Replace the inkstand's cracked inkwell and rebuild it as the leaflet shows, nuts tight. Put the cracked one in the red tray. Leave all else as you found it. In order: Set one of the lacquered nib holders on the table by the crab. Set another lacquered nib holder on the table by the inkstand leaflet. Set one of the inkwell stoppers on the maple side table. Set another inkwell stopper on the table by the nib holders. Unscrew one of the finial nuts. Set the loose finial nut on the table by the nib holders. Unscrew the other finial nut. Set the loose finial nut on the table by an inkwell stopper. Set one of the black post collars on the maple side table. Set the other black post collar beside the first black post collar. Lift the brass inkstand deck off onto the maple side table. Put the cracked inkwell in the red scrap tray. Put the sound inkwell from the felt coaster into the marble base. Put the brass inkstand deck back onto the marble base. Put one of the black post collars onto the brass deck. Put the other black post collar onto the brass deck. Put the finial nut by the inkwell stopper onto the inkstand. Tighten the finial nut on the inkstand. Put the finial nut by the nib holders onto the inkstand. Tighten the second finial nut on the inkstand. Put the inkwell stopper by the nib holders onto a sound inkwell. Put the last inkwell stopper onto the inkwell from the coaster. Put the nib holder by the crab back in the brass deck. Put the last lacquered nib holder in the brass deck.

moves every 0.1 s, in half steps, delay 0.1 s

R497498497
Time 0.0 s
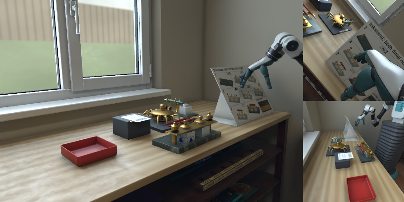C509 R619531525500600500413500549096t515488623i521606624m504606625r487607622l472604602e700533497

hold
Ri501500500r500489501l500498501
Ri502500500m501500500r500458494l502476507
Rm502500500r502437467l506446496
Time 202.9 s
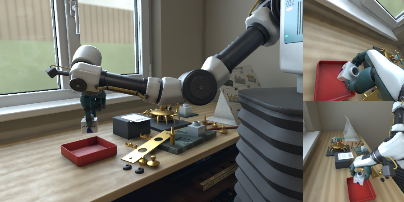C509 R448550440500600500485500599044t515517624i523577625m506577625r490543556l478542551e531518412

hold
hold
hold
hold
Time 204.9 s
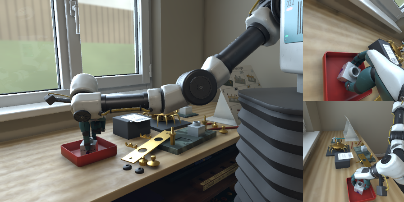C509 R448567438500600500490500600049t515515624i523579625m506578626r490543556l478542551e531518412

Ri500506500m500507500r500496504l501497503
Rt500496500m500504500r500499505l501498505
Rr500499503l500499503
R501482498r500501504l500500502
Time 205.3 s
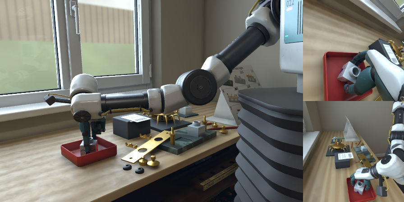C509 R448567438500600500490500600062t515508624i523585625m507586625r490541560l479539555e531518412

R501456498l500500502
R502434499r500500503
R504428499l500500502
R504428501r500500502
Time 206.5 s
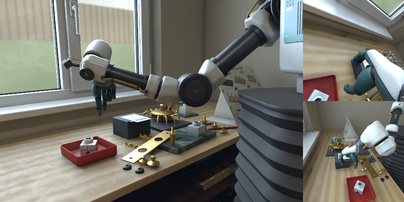C509 R454542464499600500491500600062t515508624i523585625m507586625r490540566l479539559e531520425

R532476616500502500500
R532476614
R532476616500504500500
R532476616
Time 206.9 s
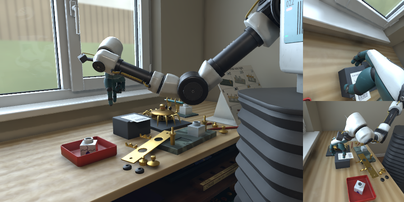C509 R460538487500600500492500600062t515508624i523585625m507586625r490540566l479539559e534521442

R533476618
R532474616
R534474613502502501500
R534474613
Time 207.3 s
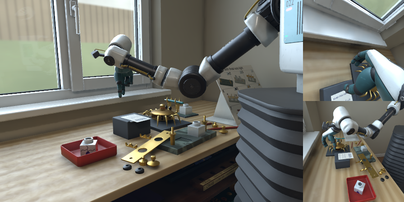C509 R466534511500600499494501600062t515508624i523585625m507586625r490540566l479539559e537518459

R534476615
R532476616500502500500
R532476614
R532474614
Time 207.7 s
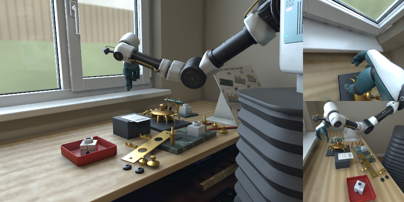C509 R472530535500600500495500600062t515508624i523585625m507586625r490540566l479539559e541511474

R534474615502502501500
R539478612502504501500
R547484610
R559490598502504499500
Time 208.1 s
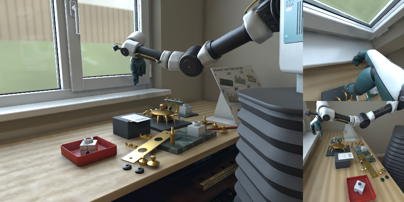C509 R479527558500600499497501600062t515508624i523585625m507586625r490540566l479539559e542500483

R570498587502510499500
R575506565502518501500
R574512547502530501500
R575516528502538499500
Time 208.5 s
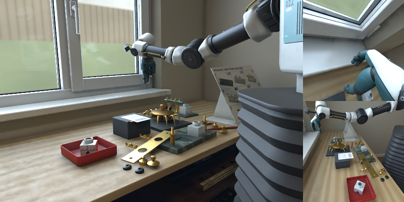C509 R492527575500600500505500600062t515508624i523585625m507586625r490540566l479539559e545493490

R577520517500544500500
R583524507500544500500
R589530500500544500500
R596534496500542500500
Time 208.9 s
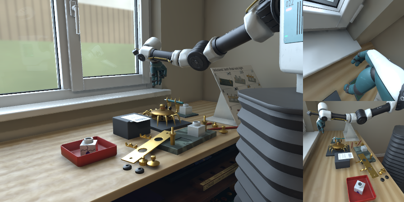C509 R507533578500600500534500594062t515508624i523585625m507586625r490540566l479539559e551495493

R597534493500542500500
R597534491500542500500
R596534489500542500500
R596536489498542501500
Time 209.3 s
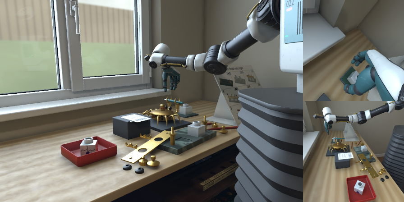C509 R525541578500600501560500580062t515508624i523585625m507586625r490540566l479539559e568500499

R594534490498542501500
R580532491498536501500
R558532493499526498500
R531532494498514501500
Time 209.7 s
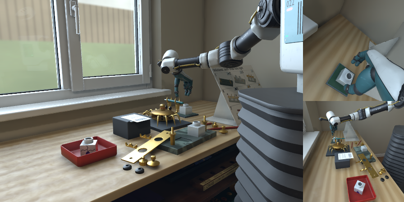C509 R542548577499600501578500562062t515508624i523585625m507586625r490540566l479539559e583495505

R515536494
R505528495
hold
R503500495
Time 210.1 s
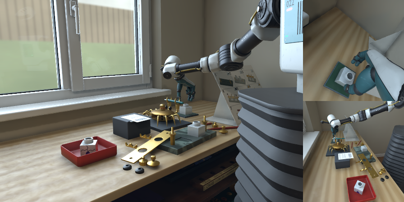C509 R544555577499600500581501559062t515508624i523585625m507586625r490540566l479539559e583498504

hold
hold
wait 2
R503494495
hold
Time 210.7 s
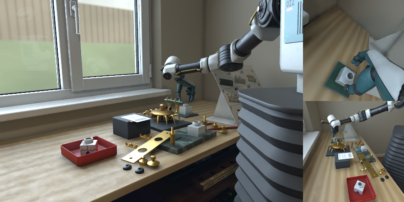C509 R544555577499600500581501559062t515508624i523585625m507586625r490540566l479539559e583498504

R505494495
hold
hold
hold
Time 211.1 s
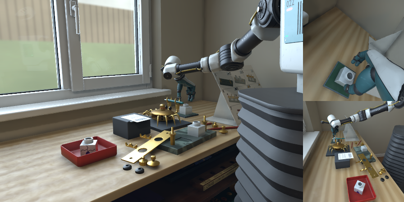C509 R544555576499600500581501559062t515508624i523585625m507586625r490540566l479539559e584498504

R508520490
R510542483502498499500
R511552485
R504540493
R503524495
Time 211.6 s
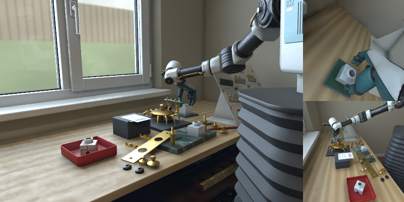C509 R546562575500600501580500560062t515508624i523585625m507586625r490540566l479539559e585501503

hold
hold
Rt500506500i500494500m500494500
Rt500502500i500499500m500499500
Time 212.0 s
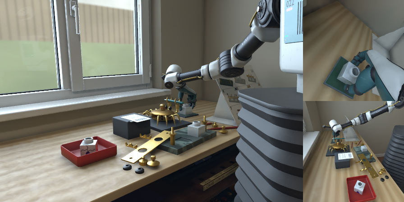C509 R546566575500600501580500560062t515508624i523585625m507585625r490540566l479539559e583504501

Rt500509500i500496500m500496500r500500499l500500499
Rt500504500i500495500m500495500r500500501l500500501
Rt500504500i500495500r500500501
Rt500498500i500495500m500495500l500500501
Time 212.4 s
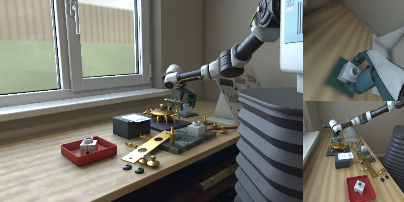C509 R546566575500600501580500560049t515515625i523579625m506579625r490540566l479539560e583504501

Rt500504500i500498500m500498500r500500499l500500499
Rt501513498i500495499m500495498r500500497l500500498
Rt502522496i499492499m500492498l501500497
Rt502522496i499491499r500500497
R501492496t501522495i499488498m499489497r500500497l501501497
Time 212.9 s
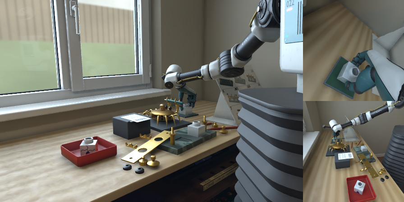C509 R546566575500600500580500560045t515517624i524577625m507577625r490540564l479539558e583504501

R503476495r500500497
R501456498r500500497l500500498
R499440498500500500500r500500497l500500498
R495436497
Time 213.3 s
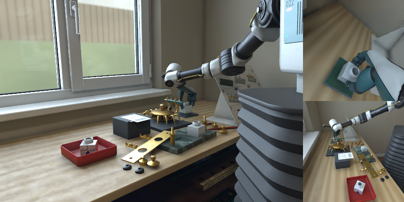C509 R546563575500600501580500560045t515517624i524577625m506577625r491540561l479540555e585501503

R486428495500496500500r500501498l500501498
R476418496501490502500
R462406496501484502500
R451398494502480501500r499501498l500501499
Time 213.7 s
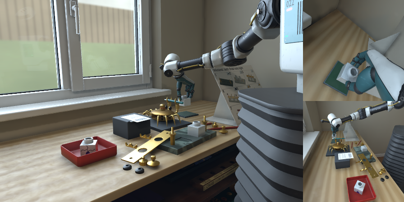C509 R542550575499600501579500562045t515517624i524577625m506577625r491541558l479541553e587491507

R443396486502476501500
R441398478502472501500
R442406468502468501500r500502499l500500499
R442420459502464499500
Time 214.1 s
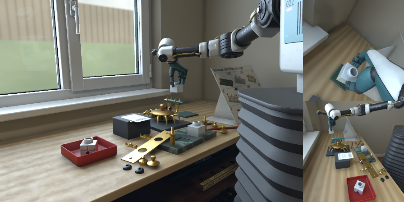C509 R531531573498600502568500574044t515517624i524577625m506577625r490541556l478542552e584485509

R444436453501460498500
R445454446501460498500
R448468443503460497500
R449478441501460498500
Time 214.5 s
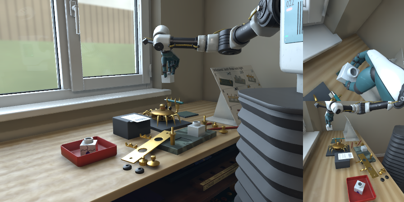C509 R519518565499600503546498589044t515517624i524577625m506577625r490543556l478541551e583482509

R452486436501460498500
R456494433501460498500
R459502430501460498500
R462506427501460498500
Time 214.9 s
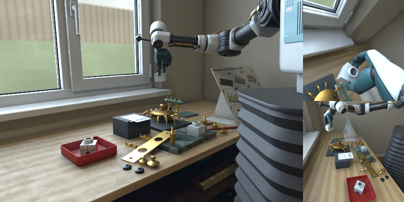C509 R509516553500600504520496598044t515517624i524577625m506577625r490543556l478541551e583483509

R463510421499460498500
R467512420499460498500
R470518417498460499500
R474520416498460499500
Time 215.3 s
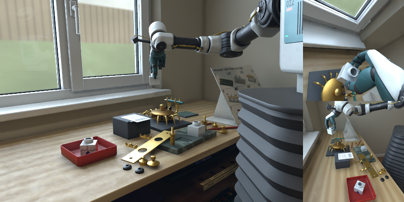C509 R502519538501600505493495600044t515517624i524577625m506577625r490543556l478541551e584485509

R479522410496460499500
R482522408496460499500e504534493
R485524405496460499500
R488524406494462502500
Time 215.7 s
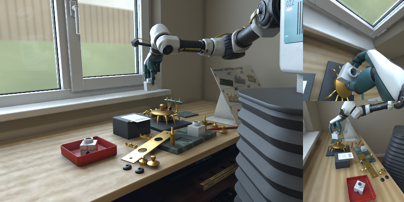C509 R498524521501600504466497594044t515517624i524577625m506577625r490543556l478541551e586488508

R491518420494468502500
R496512439496476501500
R497506464
R498500484
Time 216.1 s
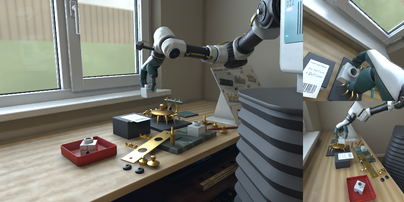C509 R496528505500600501446500584044t515517624i524577625m506577625r490543556l478541551e587496505

R498496494498500501500
R499494498
hold
hold
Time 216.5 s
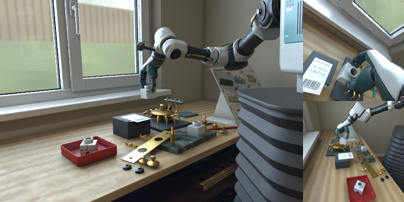C509 R496529504500600500444500583044t515517624i524577625m506577625r490543556l478541551e587497505

B498502498
B492508491
B484517482
B475526473
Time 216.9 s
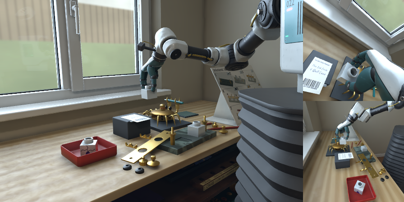C509 R498529504500600500445500583044t515517624i524577625m506577625r490543556l478541551e590497503

B467534465
B462540458
B460544454
B459545453
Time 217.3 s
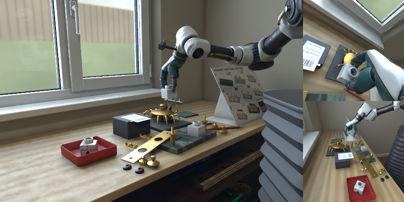C509 R522529499500600500453500588044t515517624i524577625m506577625r490543556l478541551e613497491

B459544454
B461542457
B465538461
B471530468
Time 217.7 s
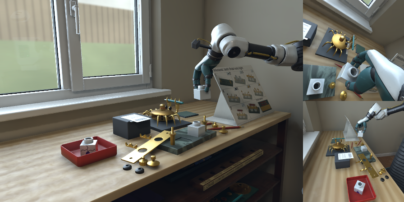C509 R555529490500600500465500594044t515517624i524577625m506577625r490543556l478541551e644497470

B479521477
B488512487
hold
hold
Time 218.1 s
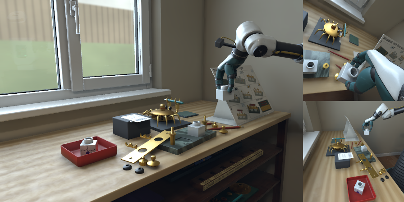C509 R573528483499600500472500596044t515517624i524577625m506577625r490543556l478541551e659498457

hold
hold
hold
hold
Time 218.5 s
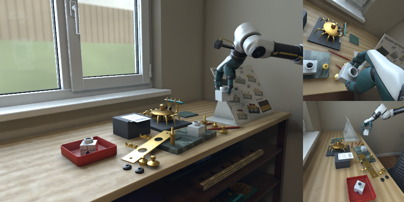C509 R572529484500600500472500596044t515517624i524577625m506577625r490543556l478541551e659497457

hold
hold
R485498491500496500500
R471500483500492500500
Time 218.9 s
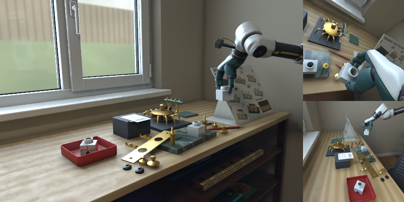C509 R572529484500600500472500596044t515517624i524577625m506577625r490543556l478541551e659497457

R460504473501488502500
R456506472502488501500
R443516465502482501500
R426526455501476502500
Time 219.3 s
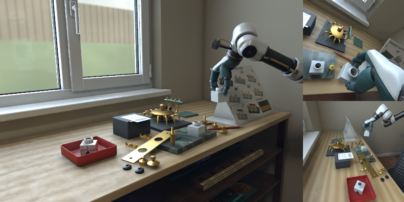C509 R565530480499600500465499594044t515517624i524577625m506577625r490543556l478541551e646518446

R416536448502474501500
R414540446502472501500
R414546446502472501500
R417548449503472503500i498487498m501489498
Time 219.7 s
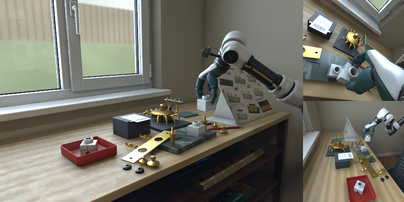C509 R549537471498600500450499586044t515517624i524577625m506577625r490543556l478541551e626533426

R421554450501472504500
R426560455501472504500
R440564462501474504500
R460560473503478503500
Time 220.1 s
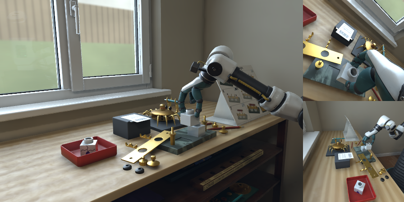C509 R533549461497600500434498575044t515517624i523576625m507576625r490543556l478541551e615538412

R481538484
R495512495501496502500
hold
hold
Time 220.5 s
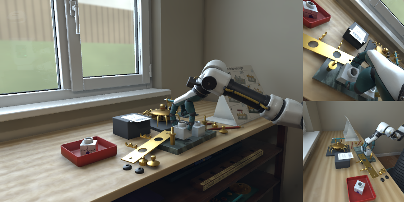C509 R527558458496600501427496568044t515517624i523576625m507576625r490543556l478541551e614539407

hold
hold
hold
R502494499
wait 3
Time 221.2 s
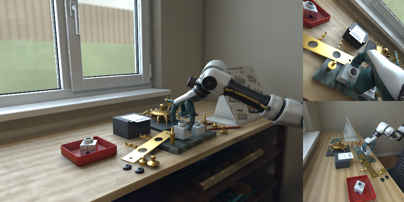C509 R527558458495600501427496568044t515517624i523576625m507576625r490543556l478541551e614539408

R503502495504498501500
R504510491509496502500
R504514491
R502508493
R501502496
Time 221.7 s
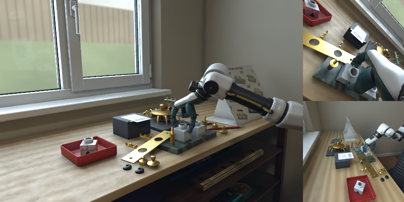C509 R528560458495600504426493566044t515517624i523576625m507576625r490543556l478541551e616540405

R500498494
R502496491
hold
R501496496496500499500
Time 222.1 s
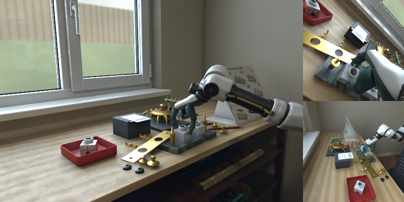C509 R528561457494600505426493567044t515517624i523576625m507576625r490543556l478541551e616541405

R500498500492500500500
R501500504489500499500
R502500506489500499500
R501498504
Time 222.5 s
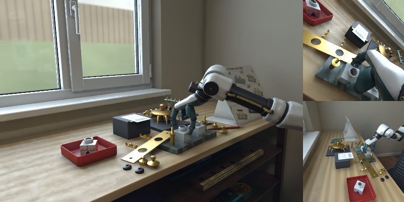C509 R528562457495600499426497567044t515517624i523576625m507576625r490543556l478541551e616540407

R502498501
hold
hold
R502498499t501511499i500494499m500495499
Rt500499500i500499500m500499500
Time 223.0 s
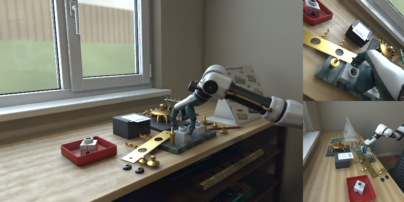C509 R528562458495600497426498567045t515516624i524576625m507577625r490543556l478541551e616539408

Rt500498500i500502500m500502500
Rt500497500i499504500m500504500
R501498498t500493500i500509500m500509500r500499502l500499501
Ri500507500r500496503l501498505
Rt500496500m499504500r500499505l500499504
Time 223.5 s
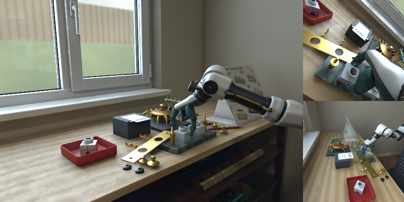C509 R528562458495600497426498567058t515510624i523583626m507584626r490542557l478541551e616539408

Rr500499503l500499503
R499484498r500501505l500500503
R501464498
R501448498r500501503l501501503
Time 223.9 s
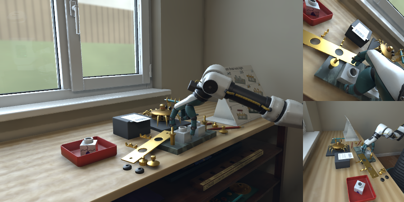C509 R528561458495600497426498567063t515508624i523585625m506586626r490541563l478539557e616539408

R501442498r500500502l501500502
R490444494502500499500
R472448489503498497500r500499501
R449454478504498493500r500499501
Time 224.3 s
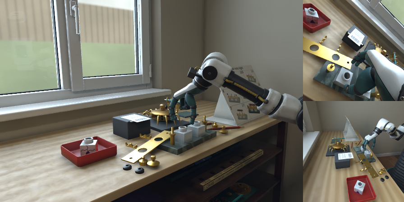C509 R527551458495600498426498567063t515508624i523585625m506586626r490541565l479540559e613538410

R426452470506496490500
R412462463508494490500
R405482461510494489500
R416518464510494489500
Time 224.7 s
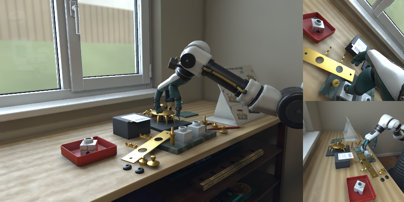C509 R512543452502600502423500564063t515508624i523585625m506586626r490540566l479540559e595530403

R435554472510494489500
R460578481508496492500
R481582490508496492500
R493562496
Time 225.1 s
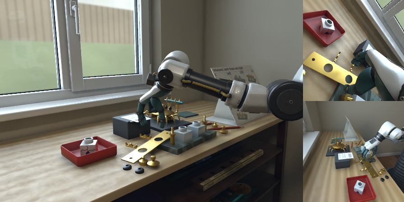C509 R500554448509599508422503562063t515508624i523585625m506586626r490540566l479540559e585524396

R499532498503498497500
hold
hold
R503516497501498502500
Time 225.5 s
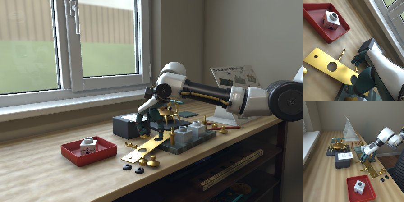C509 R499561448512599510421503561063t515508624i523585625m506586626r490540566l479540559e585524395

R503534497501498504500
R506544498
R504538499501498502500
R501532498
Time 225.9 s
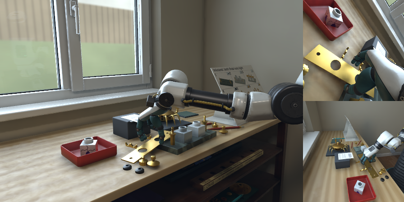C509 R500568448510599510420502560063t515508624i523585625m506586626r490540566l479540559e587526395

R501526498
R501514498
hold
hold
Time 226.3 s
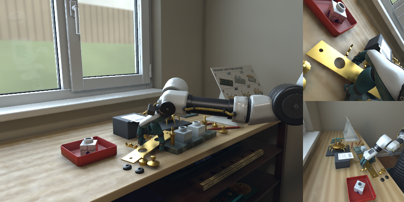C509 R500573448510599510420502559063t515508624i523585625m506586626r490540566l479540559e588526395

Rt500506500i500494500m500494500
Rt500512500i500488500m500488500
Rt500512500i500488500m500488500
Rt500511500i500499500m500489500
Rt500499500i500499500m500499500
